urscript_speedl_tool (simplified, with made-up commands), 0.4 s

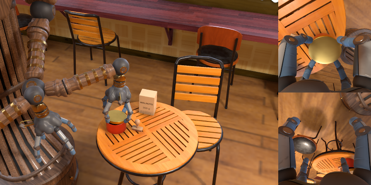R -370 1103 1069, 21 98 -3, 60 -10 79, 195, tips 0 -110 179, 109 0 179, 0 109 179, -109 0 179. L -106 1114 1290, -10 99 -12, -60 -15 -78, 108, tips 0 65 178, 64 0 178, 0 -62 178, -63 0 178. Camera 1841, 1 60 80, 100 -1 0

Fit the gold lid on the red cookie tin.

right: speedl(in_tool([0.000, 0.000, 0.000, 0.00, 0.00, 0.00]), a=5)
right: rq_move(0)
right: set_thumb([0.000, 0.000, 0.000])
right: set_index([0.000, 0.000, 0.000])
right: set_middle([0.000, 0.000, 0.000])
right: set_ring([0.000, 0.000, 0.000])
left: speedl(in_tool([0.000, 0.009, 0.010, 0.08, 0.01, 0.00]), a=5)
left: rq_move(134)
left: set_thumb([0.000, 0.000, 0.000])
left: set_index([0.000, 0.000, 0.000])
left: set_middle([0.000, 0.000, 0.000])
left: set_ring([0.000, 0.000, 0.000])
